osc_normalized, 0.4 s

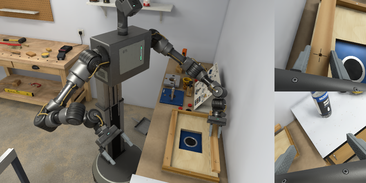R 472 -413 305, 81 13 -57, 7 -99 -13, 110. L 682 199 109, 33 -63 -71, -88 -47 0, 40. Base. Camera 926 -821 1064, -55 61 -56, 73 68 2

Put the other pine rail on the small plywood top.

[0.000, 0.000, 0.000, 0.000, 0.000, 0.000, -1.00, 0.018, 0.018, -0.118, 0.000, 0.003, 0.006, 0.99, 0.000, 0.000, 0.000]
